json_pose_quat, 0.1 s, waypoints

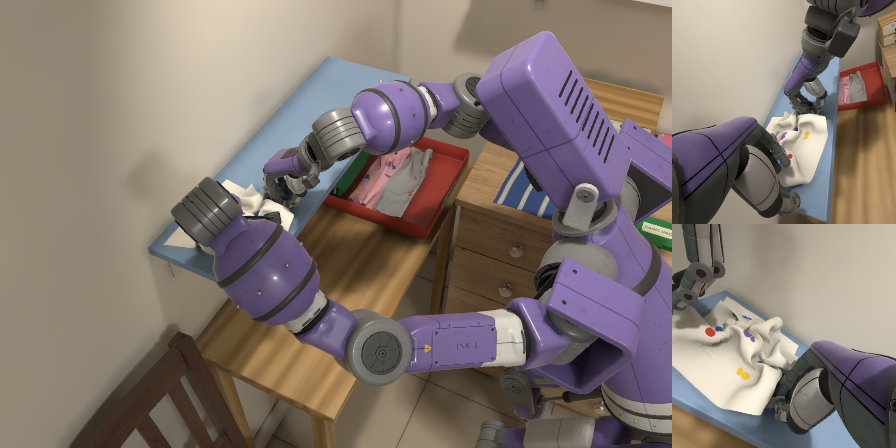R 597 151 352, 3 0 -100, 100 -6 3, 5, tips 17 42 119, 20 58 123, 4 65 123, -13 65 122. L 584 322 411, 1 -1 -100, -63 78 -1, 33, tips 15 -23 124, 21 -71 125, 4 -71 126, -12 -72 122. Base. Camera 106 810 1168, 35 -58 -73, -88 -47 -4
{"right": {"position": [0.597, 0.151, 0.352], "rotation": [0.011, 0.727, 0.687, 0.012], "gripper": 0.005, "thumb": [0.017, 0.042, 0.119], "index": [0.020, 0.058, 0.123], "middle": [0.004, 0.065, 0.123], "ring": [-0.013, 0.065, 0.122]}, "left": {"position": [0.584, 0.322, 0.411], "rotation": [0.001, -0.333, 0.943, -0.005], "gripper": 0.033, "thumb": [0.015, -0.023, 0.124], "index": [0.021, -0.071, 0.125], "middle": [0.004, -0.071, 0.126], "ring": [-0.012, -0.072, 0.122]}, "base": [0.000, 0.000, 0.000]}

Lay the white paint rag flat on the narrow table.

{"right": {"position": [0.596, 0.151, 0.353], "rotation": [0.011, 0.724, 0.689, 0.012], "gripper": 0.008, "thumb": [0.016, 0.037, 0.122], "index": [0.020, 0.059, 0.124], "middle": [0.004, 0.063, 0.123], "ring": [-0.013, 0.062, 0.122]}, "left": {"position": [0.583, 0.322, 0.412], "thumb": [0.015, -0.022, 0.124], "ring": [-0.012, -0.071, 0.122]}}
